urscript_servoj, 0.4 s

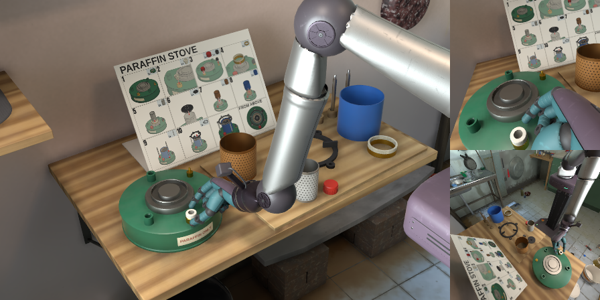R joints -41 68 1 100 28 -48 51, 534 362 83, 33 65 -68, 90 -43 3, 25, tips 15 19 124, 15 75 126, 6 44 73, -10 41 62, -22 39 57. Torso joints 805. Base. Camera -318 747 868, 73 -40 -56, -51 -86 -4
servoj([-0.7119, 1.1818, 0.0191, 1.7463, 0.4857, -0.8316, 0.8981])
rq_move(189)
set_thumb([0.015, 0.019, 0.124])
set_index([0.015, 0.075, 0.126])
set_middle([0.006, 0.044, 0.073])
set_ring([-0.010, 0.041, 0.062])
set_little([-0.022, 0.039, 0.057])
set_torso([0.805])
set_base([0.000, 0.000, 0.0000])

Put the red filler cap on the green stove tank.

servoj([-0.6837, 1.0761, 0.0151, 1.8835, 0.4813, -0.8511, 0.9170])
rq_move(159)
set_thumb([0.015, 0.012, 0.124])
set_index([0.015, 0.083, 0.126])
set_middle([0.006, 0.044, 0.074])
set_ring([-0.010, 0.041, 0.065])
set_little([-0.021, 0.039, 0.059])
